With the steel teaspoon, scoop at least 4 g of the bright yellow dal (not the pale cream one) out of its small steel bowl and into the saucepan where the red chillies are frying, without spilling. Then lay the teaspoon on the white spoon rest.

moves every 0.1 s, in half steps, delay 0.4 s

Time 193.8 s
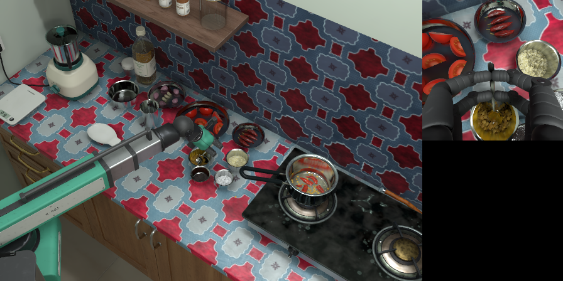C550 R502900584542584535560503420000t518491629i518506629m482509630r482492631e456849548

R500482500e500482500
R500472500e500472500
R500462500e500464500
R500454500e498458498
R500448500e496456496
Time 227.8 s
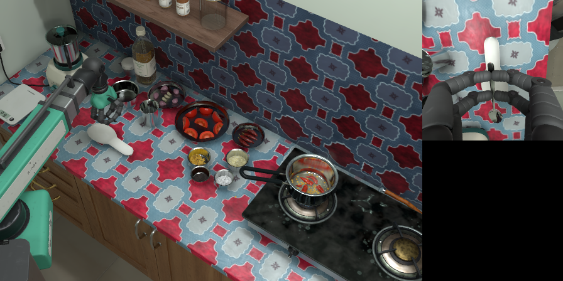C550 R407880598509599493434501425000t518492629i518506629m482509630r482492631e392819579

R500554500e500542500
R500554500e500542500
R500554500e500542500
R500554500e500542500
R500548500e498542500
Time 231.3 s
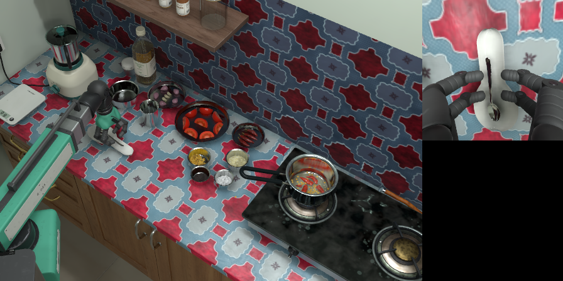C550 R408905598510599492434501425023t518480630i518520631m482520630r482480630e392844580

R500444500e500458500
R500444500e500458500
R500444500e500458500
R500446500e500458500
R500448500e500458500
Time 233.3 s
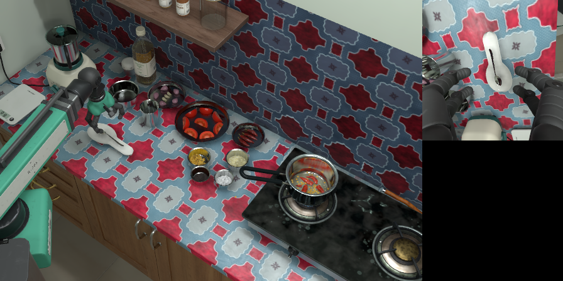C550 R406876594509599513423515438069t518458644i518543644m482543645r482457645e390816563

hold
hold
hold
hold
hold
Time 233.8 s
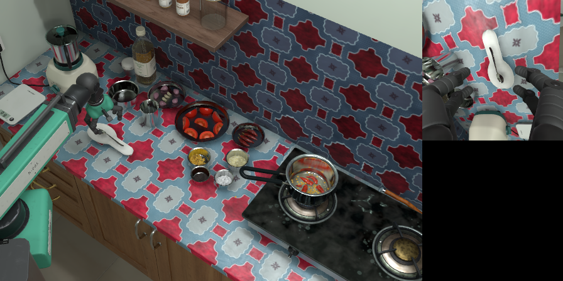C550 R405876593509598519420518442070t518457645i518543645m482543645r482457645e389816559

hold
hold
hold
hold
hold
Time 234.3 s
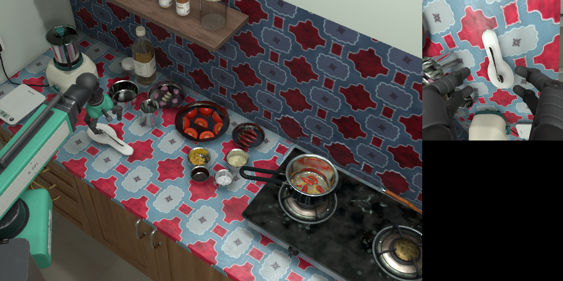C550 R405876593509598519420518442070t518457645i518543645m482543645r482457645e389816559

hold
hold
hold
hold
hold
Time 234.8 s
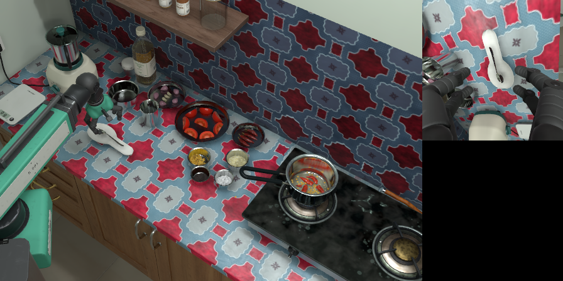C550 R405876593509598519420518442070t518457645i518543645m482543645r482457645e389816559

hold
hold
hold
hold
hold
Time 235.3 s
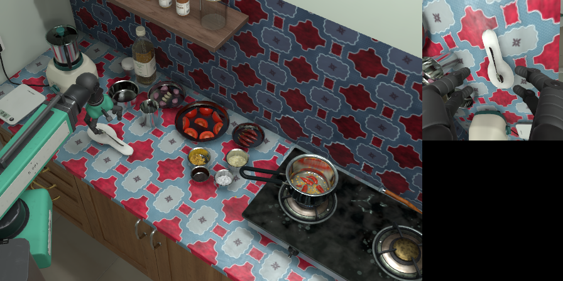C550 R405876593509598519420518442070t518457645i518543645m482543645r482457645e389816559

done
